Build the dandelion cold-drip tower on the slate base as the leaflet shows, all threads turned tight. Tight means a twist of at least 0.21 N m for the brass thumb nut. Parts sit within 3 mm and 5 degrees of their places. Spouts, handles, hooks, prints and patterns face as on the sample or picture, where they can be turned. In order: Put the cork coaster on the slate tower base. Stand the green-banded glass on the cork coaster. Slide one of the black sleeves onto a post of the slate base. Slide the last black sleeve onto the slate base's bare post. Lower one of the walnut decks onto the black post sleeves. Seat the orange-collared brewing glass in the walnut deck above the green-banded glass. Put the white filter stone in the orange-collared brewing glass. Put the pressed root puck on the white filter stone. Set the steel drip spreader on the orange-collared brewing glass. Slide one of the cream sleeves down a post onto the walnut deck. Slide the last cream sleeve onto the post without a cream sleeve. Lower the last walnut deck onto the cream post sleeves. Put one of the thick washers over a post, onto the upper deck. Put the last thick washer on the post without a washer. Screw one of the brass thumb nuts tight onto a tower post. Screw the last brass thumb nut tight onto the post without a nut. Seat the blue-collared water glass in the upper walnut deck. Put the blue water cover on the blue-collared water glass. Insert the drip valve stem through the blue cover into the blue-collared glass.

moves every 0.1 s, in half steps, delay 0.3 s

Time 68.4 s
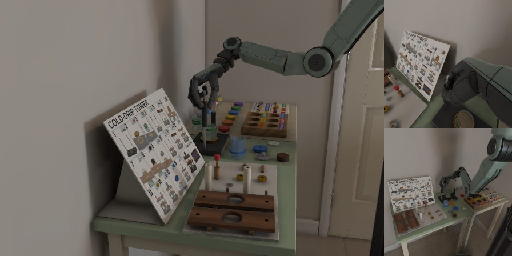C518 R510587587502585447401496490012t519541648i530571649m508572650r487552567e607546573

R500546500
R500526500
R502510500
hold
hold
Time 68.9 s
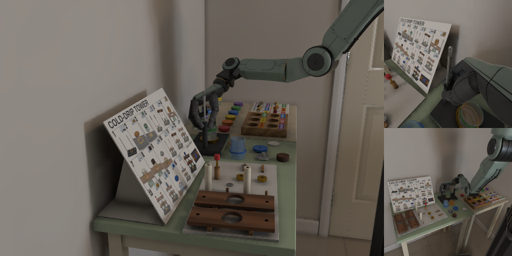C518 R510605587502585447401496490012t519541648i530571649m508572650r487552567e606545574

Rt500509498i500496499m500493497
R500500500t500503499i500499500m500498499
Rt500499500i500501500m500501500
hold
Rt500499500i500501500m500501500
Ri500501500m500501500
Rt500497500i500503500m500503500
Rt500492500i500507500m500507500r500498504
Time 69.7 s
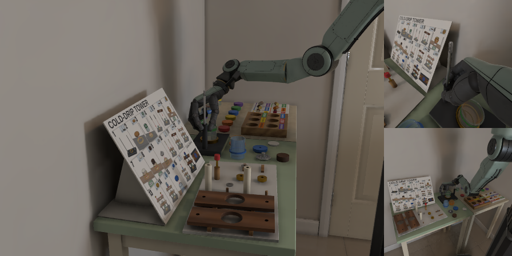C518 R510607587502585448401496490015t519539648i531573649m508574650r487552567e606545574

Rt500489500i500511501m500509500r500497507
Rt500488500i500513501m500511500r500497508
Rt500488500i500513500m500511500r500499507
R500496500t500489500i500512500m500511500r500499505
R500478500t500489500i500512500m500511500r500500504
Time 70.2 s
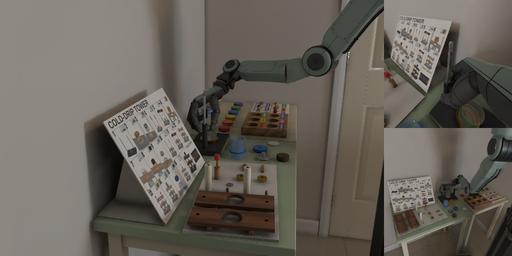C518 R510607587502585448401496490033t519530648i531582650m508582650r487549572e606545574

R500454500t500489500i500511500m500511500
R500426500t500488500i500511500m500511500
R500408500t500489500i500510500m500511500
R500398500i500506500m500507500
R500394500
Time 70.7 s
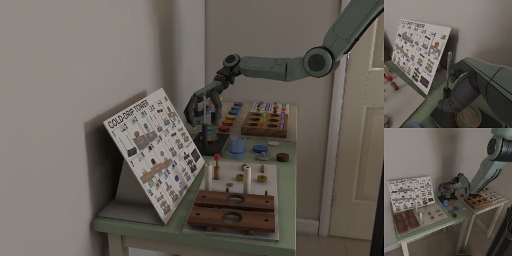C518 R510600587502585448401496491068t519513649i531601650m508600650r487549579e607546573

R500394500
R500402494498496500500t500499500
R502434458502488500500
R505472420508478500500
R506500398510474502500
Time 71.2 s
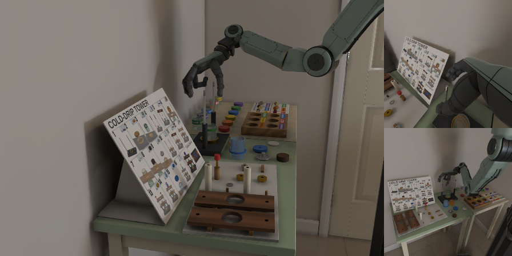C518 R510571587501586448401496491085t519504649i531609650m508608650r487549580e606546573

R507514394510472502500
R507520394510472502500
R507522396510472504500
R509524395510472504500
R509526395510472504500
